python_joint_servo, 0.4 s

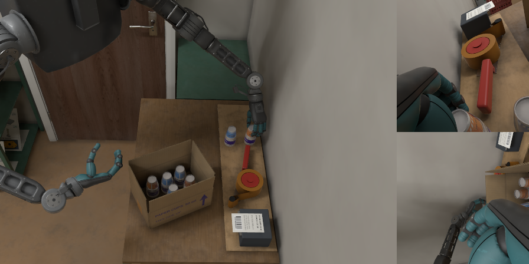R joints -13 49 -27 102 145 -63 11, 299 -134 384, -41 79 45, 65 60 -47, 53, tips 15 13 124, 21 81 126, 4 81 125, -12 81 122. L joints 5 41 -10 55 89 -45 -68, 452 491 100, -4 -7 -100, -89 46 0, 36, tips 15 -22 124, 21 -72 126, 4 -74 125, -13 -68 122. Torso joints 695. Base. Camera 1010 -547 1398, -42 50 -76, 74 68 5
right.servo_j([-0.222, 0.855, -0.469, 1.773, 2.539, -1.093, 0.197])
right.gripper.move(0.053)
right.move_thumb(0.015, 0.013, 0.124)
right.move_index(0.021, 0.081, 0.126)
right.move_middle(0.004, 0.081, 0.125)
right.move_ring(-0.012, 0.081, 0.122)
left.servo_j([0.083, 0.714, -0.179, 0.967, 1.549, -0.790, -1.192])
left.gripper.move(0.036)
left.move_thumb(0.015, -0.022, 0.124)
left.move_index(0.021, -0.072, 0.126)
left.move_middle(0.004, -0.074, 0.125)
left.move_ring(-0.013, -0.068, 0.122)
torso.move(0.695)
base.move(0.000, 0.000, 0.000)

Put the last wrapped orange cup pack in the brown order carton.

right.servo_j([-0.221, 0.854, -0.470, 1.771, 2.539, -1.094, 0.196])
right.move_index(0.021, 0.080, 0.125)
right.move_middle(0.004, 0.080, 0.125)
right.move_ring(-0.012, 0.082, 0.122)
left.servo_j([-0.114, 0.950, -0.099, 1.400, 1.546, -0.840, -0.885])
left.gripper.move(0.021)
left.move_thumb(0.015, -0.031, 0.122)
left.move_index(0.021, -0.067, 0.124)
left.move_middle(0.004, -0.069, 0.124)
left.move_ring(-0.013, -0.067, 0.122)
